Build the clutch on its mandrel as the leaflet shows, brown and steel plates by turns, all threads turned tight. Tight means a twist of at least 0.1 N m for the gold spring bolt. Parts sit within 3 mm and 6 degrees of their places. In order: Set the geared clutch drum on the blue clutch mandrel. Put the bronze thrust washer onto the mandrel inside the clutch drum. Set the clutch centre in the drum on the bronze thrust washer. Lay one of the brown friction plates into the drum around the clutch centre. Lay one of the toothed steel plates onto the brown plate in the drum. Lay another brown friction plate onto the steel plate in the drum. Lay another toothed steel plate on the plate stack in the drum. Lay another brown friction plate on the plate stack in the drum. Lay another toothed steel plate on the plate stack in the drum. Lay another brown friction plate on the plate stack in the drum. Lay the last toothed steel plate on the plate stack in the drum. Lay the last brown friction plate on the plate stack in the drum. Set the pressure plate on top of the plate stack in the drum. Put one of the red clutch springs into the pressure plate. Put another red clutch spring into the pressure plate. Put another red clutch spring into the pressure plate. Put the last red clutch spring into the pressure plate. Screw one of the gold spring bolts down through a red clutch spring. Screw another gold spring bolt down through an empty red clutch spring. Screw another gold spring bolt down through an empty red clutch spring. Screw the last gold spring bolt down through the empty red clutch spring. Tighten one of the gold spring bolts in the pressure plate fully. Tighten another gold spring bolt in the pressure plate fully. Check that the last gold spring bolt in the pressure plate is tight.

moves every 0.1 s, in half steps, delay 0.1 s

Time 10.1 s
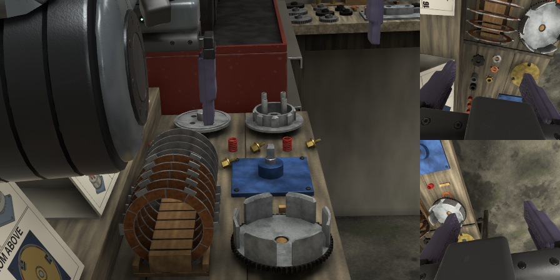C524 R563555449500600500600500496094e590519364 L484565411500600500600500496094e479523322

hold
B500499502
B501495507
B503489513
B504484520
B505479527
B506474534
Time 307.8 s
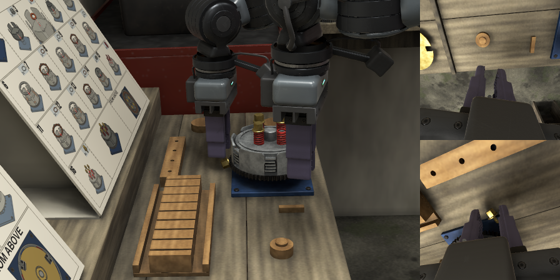C524 R499610489500600500522500598027e575521525 L524590427500600500530500595017e610523408

R500524500
R500528500
R500524500
R500516500
hold
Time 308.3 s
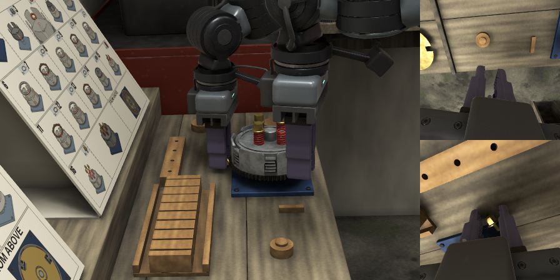C524 R499615489500600500522500598027e573521523 L524590427500600500530500595017e610523408

hold
R500500500500500500494
hold
hold
hold
R500500500500500500494
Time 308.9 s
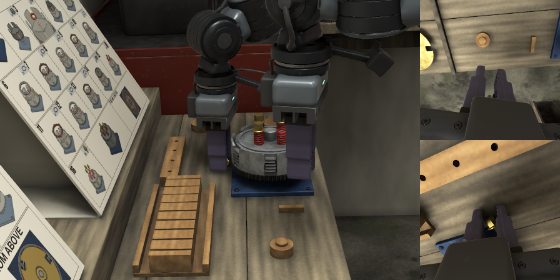C524 R499616489500600500522500598021e572520523 L524590427500600500530500595017e610523408

hold
R499496502500498500500
R499480504500494500500
R496466507500488500494
R490476512500478500500
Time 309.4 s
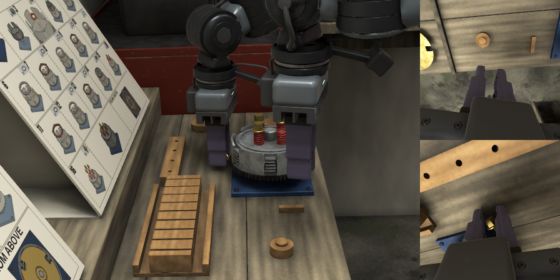C524 R499614489500600500520500598019e573521524 L524590427500600500530500595017e610523408

R483492514500470500500
R480500517500466500500
R482502518500464500500
R482504518500464500500
R482506518500466500500
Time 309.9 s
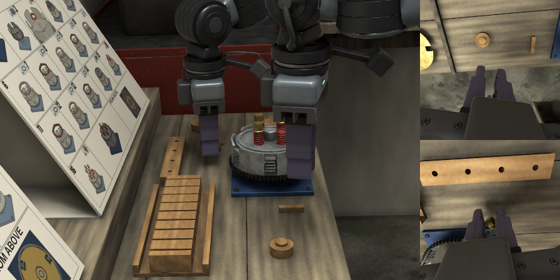C524 R494611494500600500488500599019e570520528 L524590427500600500530500595017e610523408

R485518514500472500500
R491528510500482500510
R495520503500492500500
hold
hold
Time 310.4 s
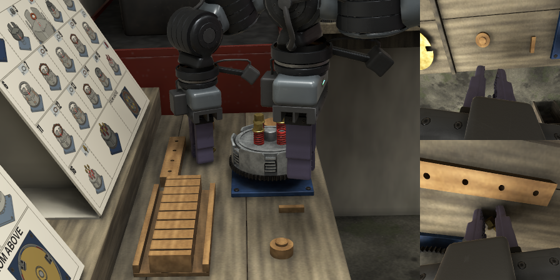C524 R491616497500600500470500595019e564518529 L524590427500600500530500595017e610523408

hold
hold
R500498500
R500484500
R500470500
R500464500
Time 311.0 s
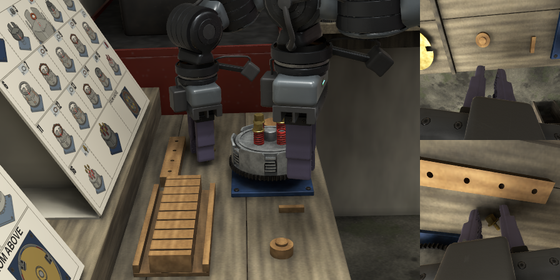C524 R491613497500600500470500595029e565518529 L524590427500600500530500595017e610523408

R502468501
R500480500
hold
hold
hold
hold
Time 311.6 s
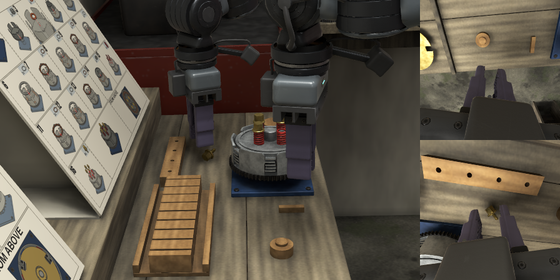C524 R491608497500600500470500595029e568520531 L524590427500600500530500595017e610523408

R500500500500546500500 L500500500500452500500
R500500500500592500500 L500500500500412500500
R502500499500606500500 L500504500500426500500
R500500500502608501500 L500508500499452502500
R500500500502608501500 L500510500499464502500
